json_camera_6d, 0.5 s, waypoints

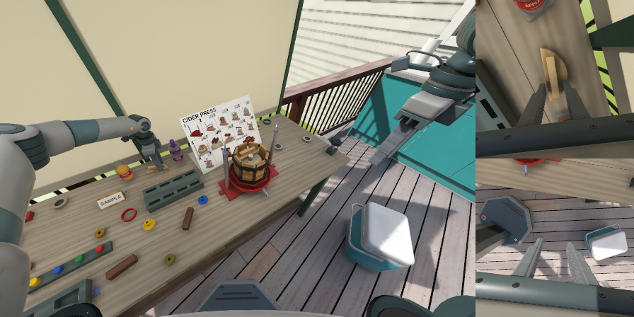R 373 -7 409, 0 69 72, 86 -37 36, 49. L -411 36 845, 0 69 72, -31 -69 66, 36. Base. Head -1 46. Camera 667, 0 -69 -72
{"right": {"position": [0.373, -0.007, 0.409], "rotation": [-0.514, -0.622, 0.591, 0.858, -0.370, 0.358], "gripper": 0.049}, "left": {"position": [-0.411, 0.036, 0.845], "rotation": [-0.952, 0.223, -0.211, -0.307, -0.686, 0.659], "gripper": 0.036}, "base": [0.000, 0.000, 0.000], "head": [-0.019, 0.804]}

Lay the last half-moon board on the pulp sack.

{"right": {"position": [0.373, -0.007, 0.409], "rotation": [-0.514, -0.622, 0.591, 0.858, -0.370, 0.357], "gripper": 0.049}, "left": {"position": [-0.411, 0.035, 0.844], "rotation": [-0.952, 0.223, -0.212, -0.307, -0.686, 0.660], "gripper": 0.000}, "base": [0.000, 0.000, 0.000], "head": [-0.020, 0.803]}
